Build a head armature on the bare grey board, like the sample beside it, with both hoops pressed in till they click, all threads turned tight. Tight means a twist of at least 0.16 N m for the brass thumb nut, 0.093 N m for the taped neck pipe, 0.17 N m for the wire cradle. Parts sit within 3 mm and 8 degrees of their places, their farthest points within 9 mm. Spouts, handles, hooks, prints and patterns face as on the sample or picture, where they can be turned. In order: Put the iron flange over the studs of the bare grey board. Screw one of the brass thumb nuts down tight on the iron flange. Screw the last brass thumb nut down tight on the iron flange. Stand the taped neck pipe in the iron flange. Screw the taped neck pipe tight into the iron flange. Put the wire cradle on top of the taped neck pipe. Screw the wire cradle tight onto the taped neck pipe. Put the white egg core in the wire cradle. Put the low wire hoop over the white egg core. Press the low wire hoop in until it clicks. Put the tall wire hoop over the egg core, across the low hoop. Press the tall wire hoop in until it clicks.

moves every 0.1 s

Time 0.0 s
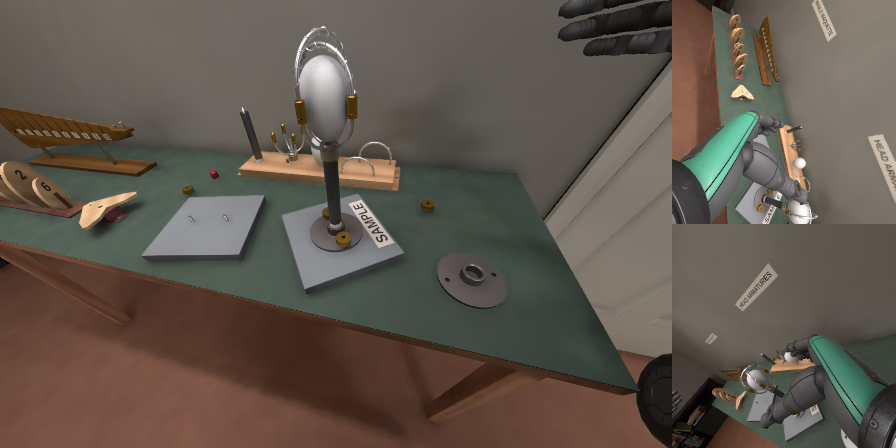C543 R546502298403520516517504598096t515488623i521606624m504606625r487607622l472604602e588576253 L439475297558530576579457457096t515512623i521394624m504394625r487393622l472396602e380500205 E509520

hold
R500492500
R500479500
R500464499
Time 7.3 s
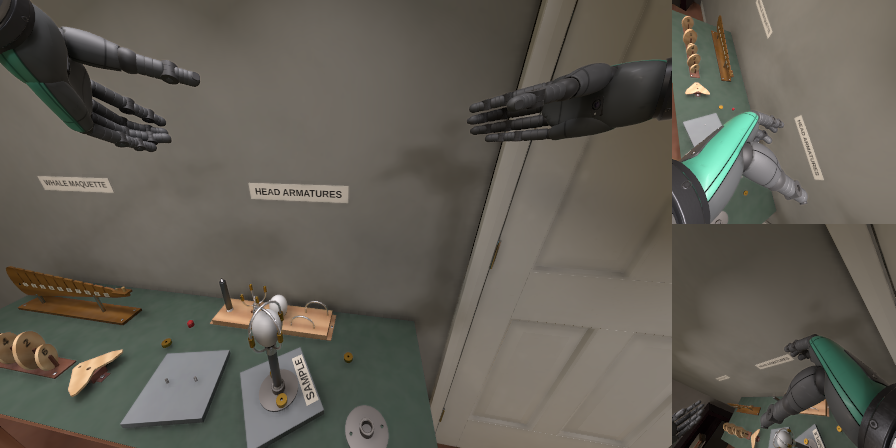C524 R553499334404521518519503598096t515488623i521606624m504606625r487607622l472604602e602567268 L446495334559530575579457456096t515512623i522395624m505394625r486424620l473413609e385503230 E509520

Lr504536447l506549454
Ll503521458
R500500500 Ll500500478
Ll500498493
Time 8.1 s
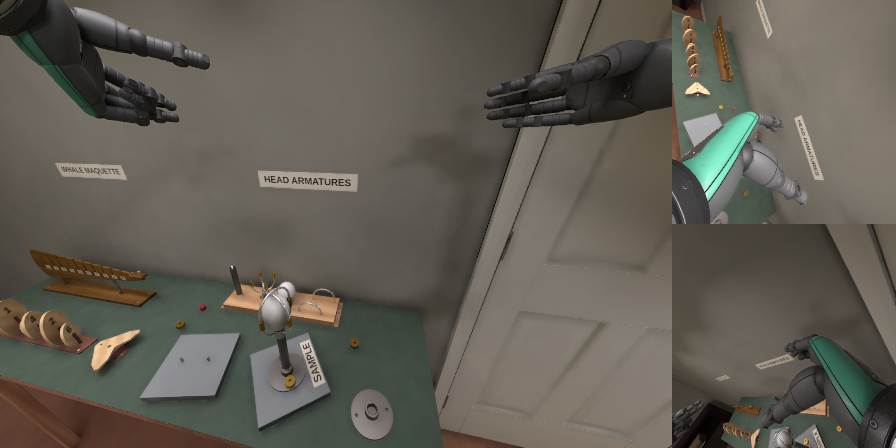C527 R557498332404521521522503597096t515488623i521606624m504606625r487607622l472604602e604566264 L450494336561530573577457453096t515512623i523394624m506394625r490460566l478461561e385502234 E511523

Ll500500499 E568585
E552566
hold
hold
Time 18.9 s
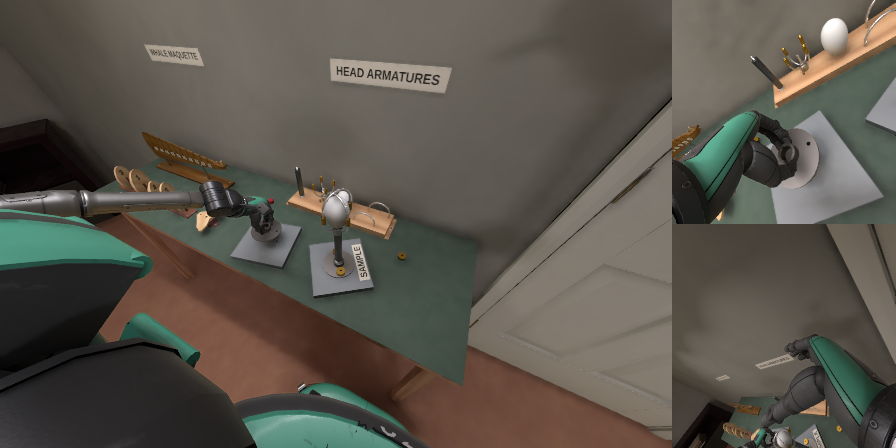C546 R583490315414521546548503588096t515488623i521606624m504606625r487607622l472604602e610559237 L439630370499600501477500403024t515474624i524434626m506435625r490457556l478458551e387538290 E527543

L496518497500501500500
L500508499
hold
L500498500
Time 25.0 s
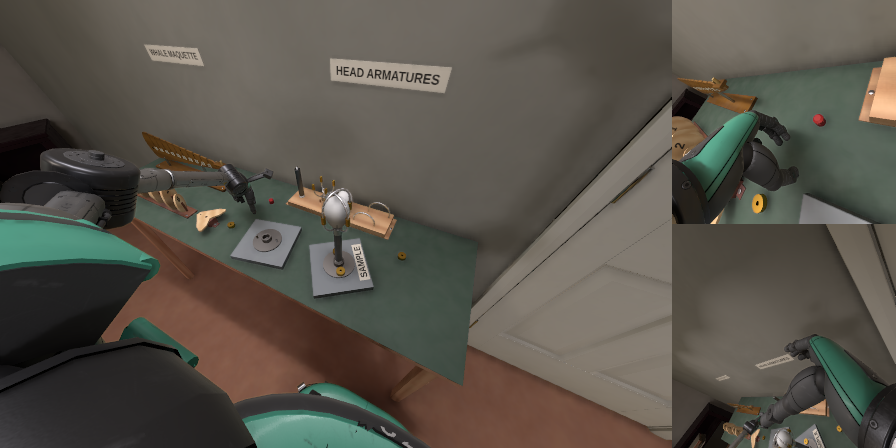C546 R583490315414521546548503588096t515488623i521606624m504606625r487607622l472604602e610559237 L417641409501600500541500409042t515482624i524425626m506425625r490460566l479461560e412549315 E527543

L494499493
L487499485
L477498476500500501500
L473498471
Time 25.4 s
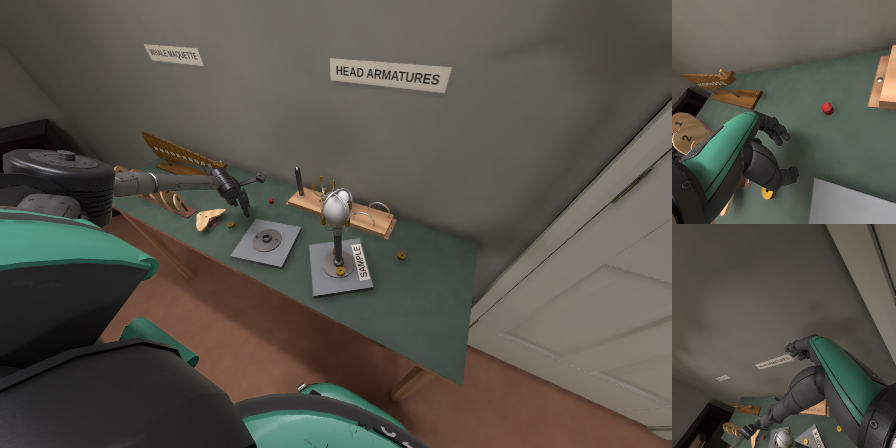C546 R583490315414521546547503588096t515488623i521606624m504606625r487607622l472604602e610559237 L410640402500600500541500409042t515482624i524425626m506425625r490460566l479461560e406547311 E527543

L470499469
L472500471500499500500
L478501478
L486501485
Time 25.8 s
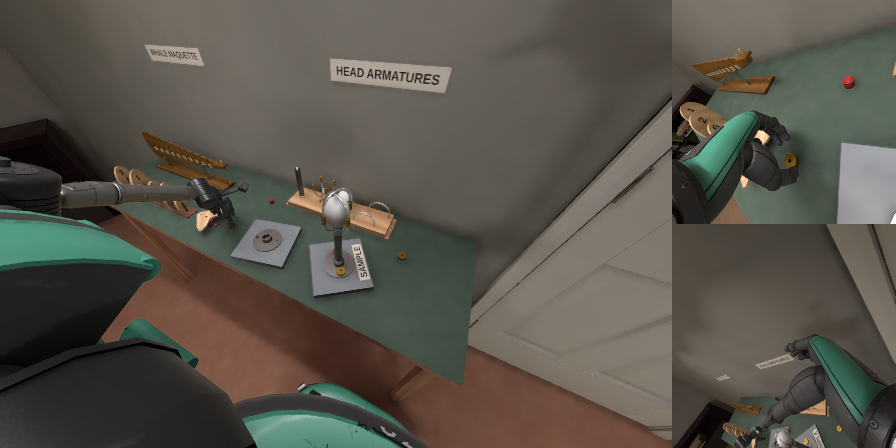C546 R583490315414521546547503588096t515488623i521606624m504606625r487607622l472604602e610559237 L400640392500600501542501409042t515482624i524425626m506425625r490460566l479461560e396544302 E527543

L493500493
L497500497
hold
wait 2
L500505500t500495500i500506500m500505500
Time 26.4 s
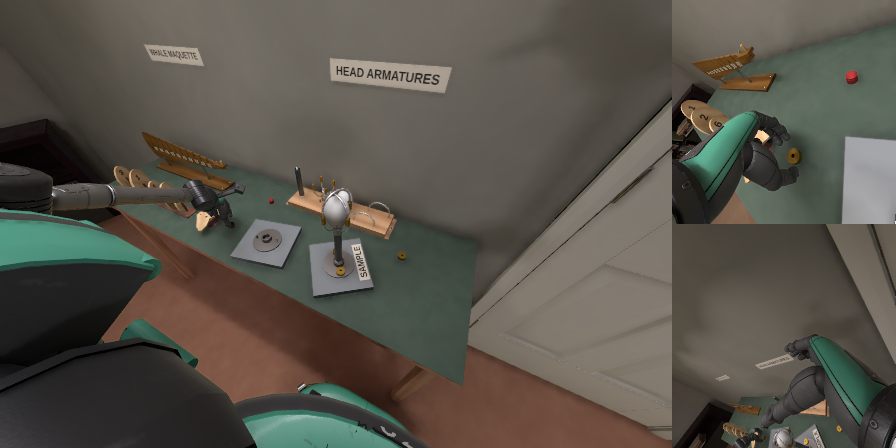C546 R583490315414521546548503588096t515488623i521606624m504606625r487607622l472604602e610559237 L399640391500600500542500409042t515482624i524425626m506425625r490460566l479461560e395543301 E527543

L501511500
L501514499i500506500m500505500
L500512500t500496500i500506500m500505500
Lt500496500i500506500m500505500
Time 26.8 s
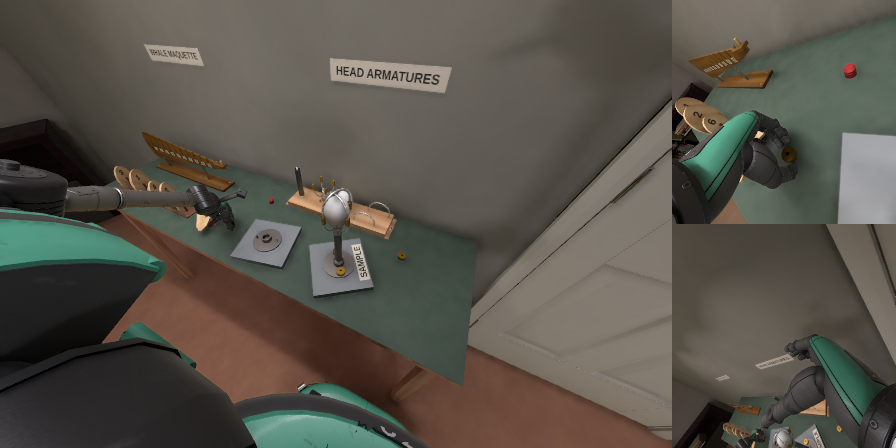C546 R583490315414521546548503588096t515488623i521606624m504606625r487607622l472604602e610559237 L399645391500600500542500409031t515477624i524432626m506431625r490460566l479461560e397545303 E527543

L500502500t500496500i500506500m500505500
Lt500496500i500507500m500505500
Lt500496500i500506500m500505500
Lt501500500i500502499m500505500
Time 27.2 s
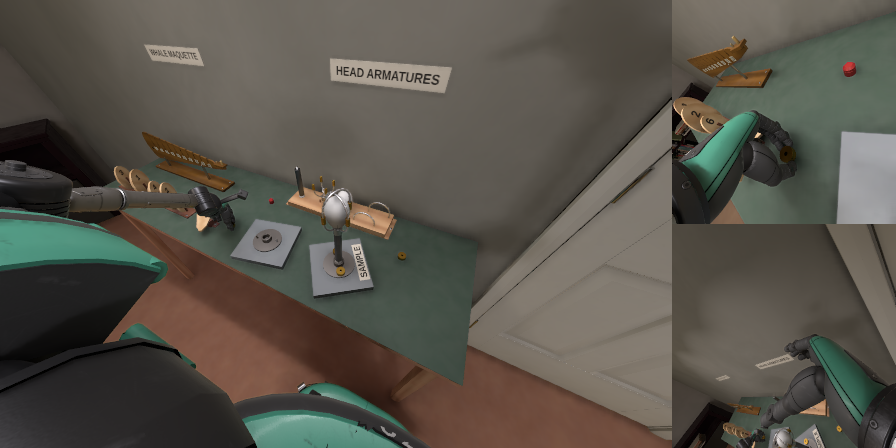C546 R583490315414521546548503588096t515488623i521606624m504606625r487607622l472604602e610559237 L399646391500600500542500409021t515474625i524438626m506437625r490460566l479461560e397545303 E527543

Lm500505500
Lt501494499i499505499m500501499
Lt500486497i499508498m500503498r500500497l500500498
Lt500481495i499510498m500504497l501500497
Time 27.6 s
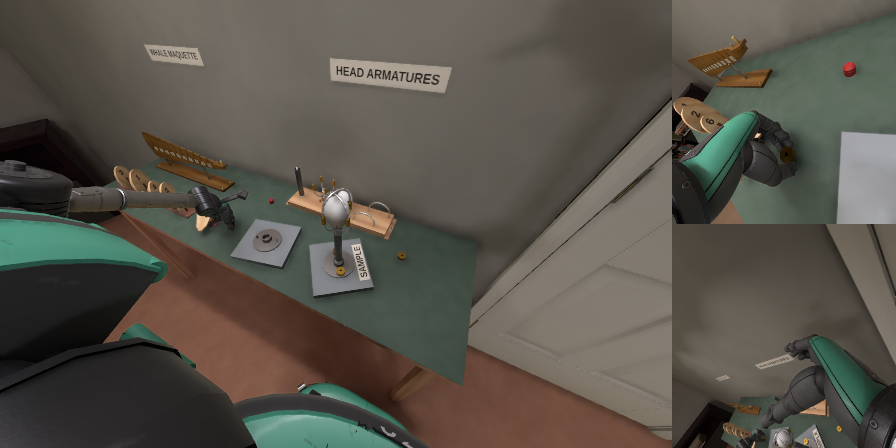C546 R583490315414521546548503588096t515488623i521606624m504606625r487607622l472604602e610559237 L399646391500600500542500409020t515474625i524440626m506439625r490460566l479461559e397545303 E527543

Lt501483495m500506497
Lr500500497l501499497
Lt502484496i497510497m499507497
Lm499508497r500500497l500500498
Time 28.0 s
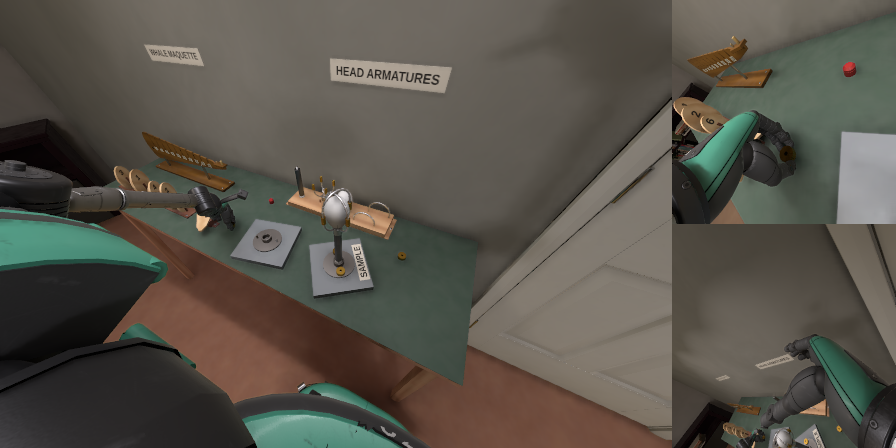C546 R583490315414521546548503588096t515488623i521606624m504606625r487607622l472604602e610559237 L399646391500600500542500409018t514472624i525440626m507438625r490460562l479460556e397545303 E527543

Lr500500497l500500498
Lt502483495l500500498
L500501500t503482495i498511496r500499497l500499498e499505498
Ll500499498e497508494
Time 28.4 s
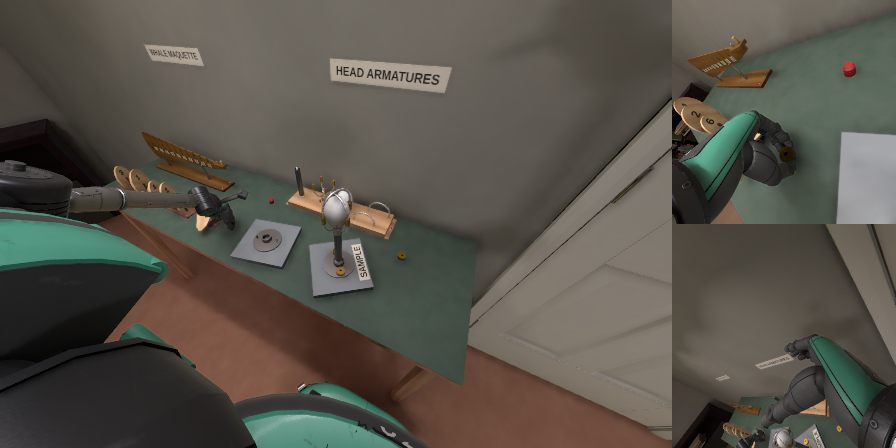C546 R583490315414521546548503588096t515488623i521606624m504606625r487607622l472604602e610559237 L399646391500600501542500409018t514472624i524440626m506439625r491459559l479460553e397546303 E527543

L499501499500499500500r499499498
Le497508494
Lr499499499l500499499
L500501499e498508496
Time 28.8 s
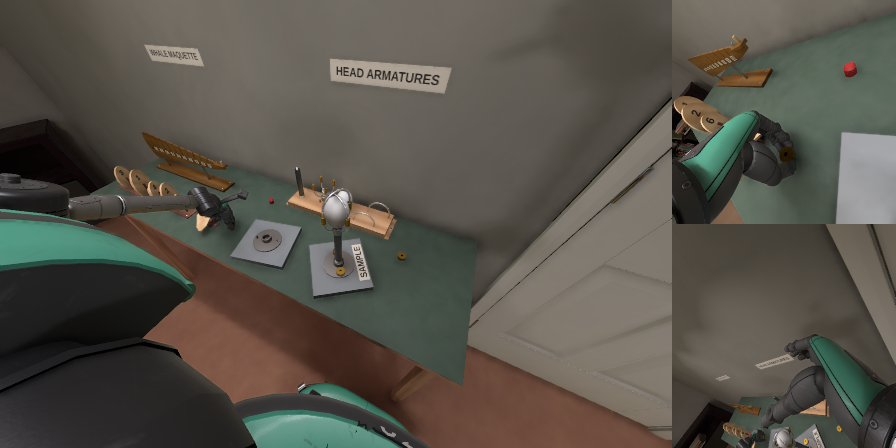C546 R583490315414521546548503588096t515488623i521606624m504606625r487607622l472604602e610559237 L399646391500600501542501409018t515472624i524440626m506439625r490459557l478459552e396549300 E527543

Le498507495
L500501499r500499499
Le498508495
Le498510494
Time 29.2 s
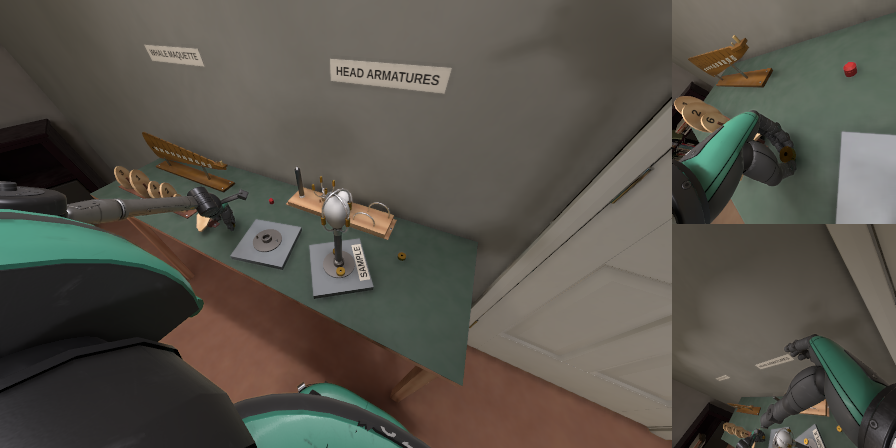C546 R583490315414521546548503588096t515488623i521606624m504606625r487607622l472604602e610559237 L399645391500600501542501409018t515472624i524440626m506439625r490458556l478458551e395551299 E527543

Le498511493
L500501500e499510494
Le499511493
Le500512494
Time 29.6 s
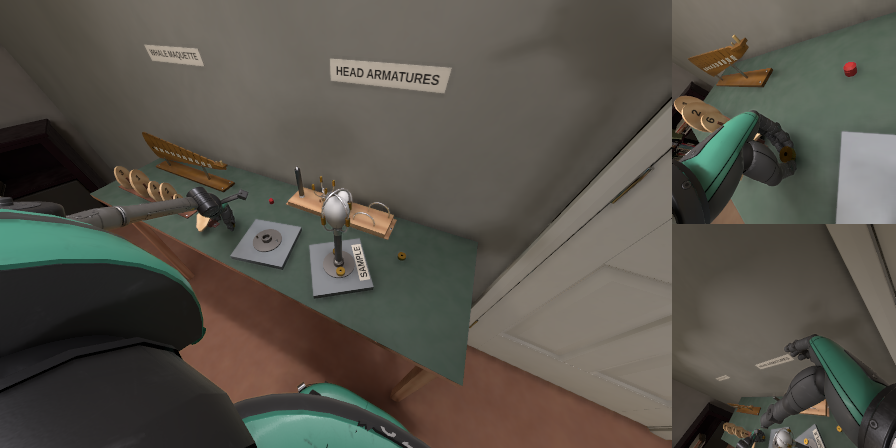C546 R583490315414521546548503588096t515488623i521606624m504606625r487607622l472604602e610559237 L399645391500600501542501409018t515472624i524440626m506439625r490457556l478458551e394555296 E527543

L499501499e499513491
Lt501481494e500515491
Le501518491
L500499500e502516492
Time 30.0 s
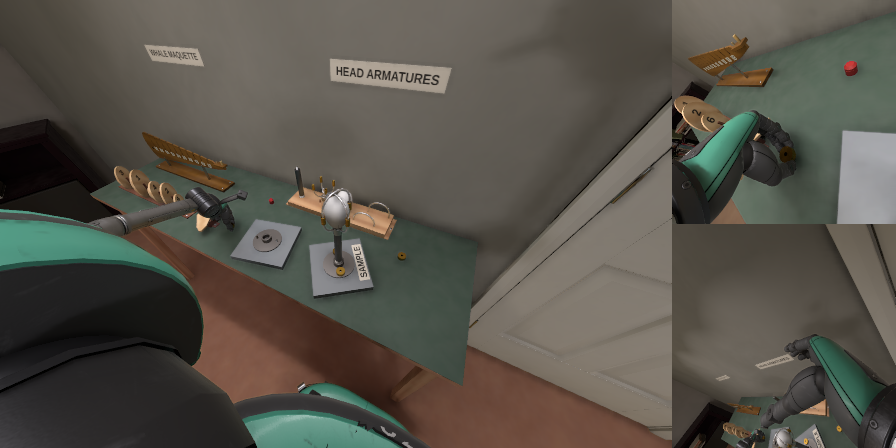C546 R583490315414521546548503588096t515488623i521606624m504606625r487607622l472604602e610559237 L399646391500600500542500409018t514472624i524440626m506439625r490457556l478458551e394561293 E527543

L498489500501499500500e496499495
L496479500503497501500
L492474501508493502500
L489477499512490504500
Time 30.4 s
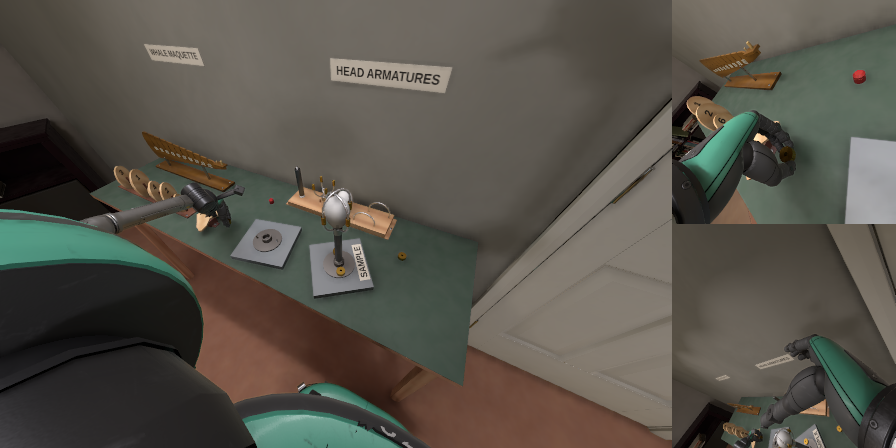C546 R583490315414521546548503588096t515488623i521606624m504606625r487607622l472604602e610559237 L398640391499600503544503410018t514472624i524440626m506439625r490457556l478458551e391557291 E527543

L486479498514488505500
L485480498515488505500
L485481497513489504500
L486482496511490503500e496477501
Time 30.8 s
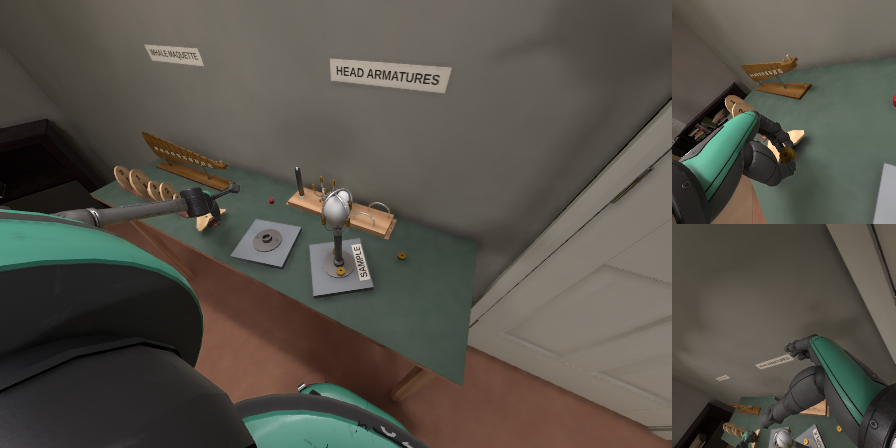C546 R583490315414521546548503588096t515488623i521606624m504606625r487607622l472604602e610559237 L392632391490597522557523421018t514472624i524440626m506439625r490457556l478458551e388549290 E527543

L486482495510491502500
L494485492507493501500
L498484487504494500500
L499483483503493499500
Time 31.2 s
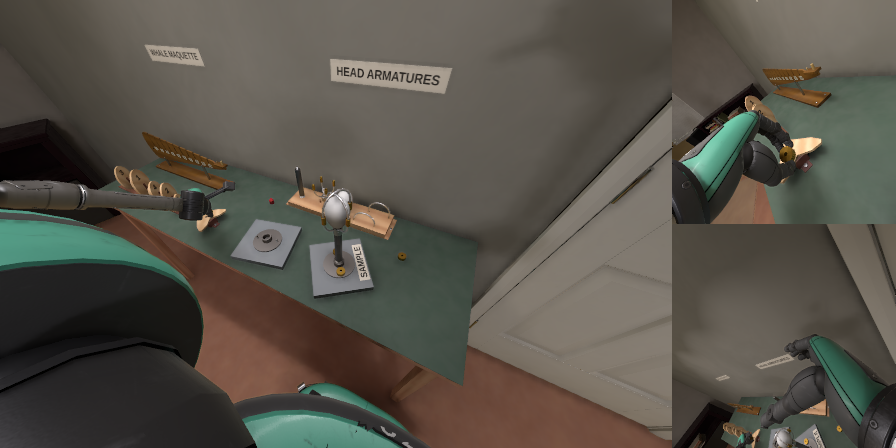C546 R583490315414521546548503588096t515488623i521606624m504606625r487607622l472604602e611559237 L389625389485593532564534432018t514472624i524440626m506439625r490457556l478458551e391532297 E527543

L496481481503492499500
L509488478502494499500
L529497475501496498500
L547507476500500498500
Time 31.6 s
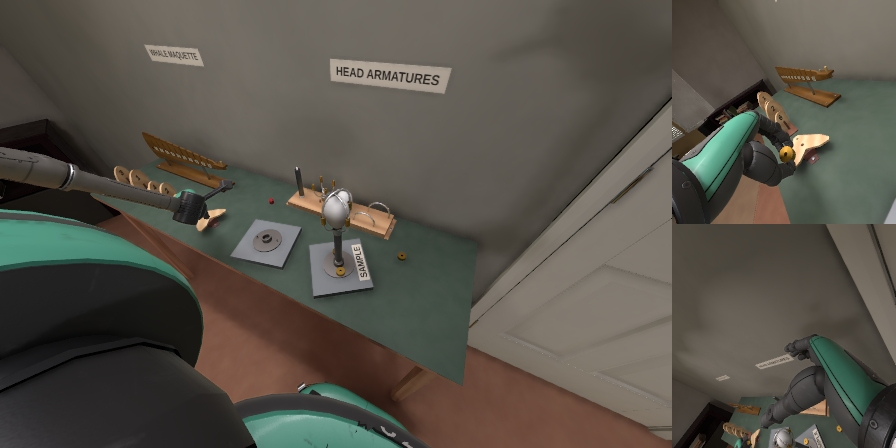C546 R583490315414521546548503588096t515488623i521606624m504606625r487607622l472604602e610559237 L393620380484592535570536438018t514472624i524440626m506439625r490457556l478458551e394521298 E527543

L555513482498505498500
L554516488494509497500e494524498
L547515493490512497500
L539512497486513496500
